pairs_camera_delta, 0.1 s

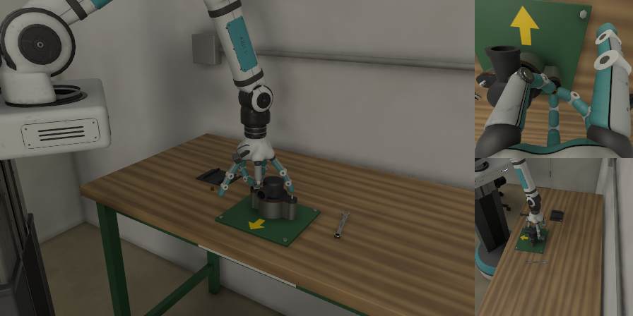R 50 79 1087, 1 93 37, -10 -37 93, 5, tips 0 -9 132, 96 -31 142, 7 9 132, -6 8 132, -94 -31 143. Base. Camera 546, -1 -93 -37

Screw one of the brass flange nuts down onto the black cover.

position x=+0 y=+1 z=+0 rotation rx=+0.1 ry=+0.1 rz=-0.1 grip=-5 thumb thumb_x=+0 thumb_y=+3 thumb_z=-2 index index_x=+0 index_y=+0 index_z=+0 middle middle_x=-2 middle_y=-2 middle_z=-2 ring ring_x=+1 ring_y=-1 ring_z=-1 little little_x=+0 little_y=+0 little_z=+0
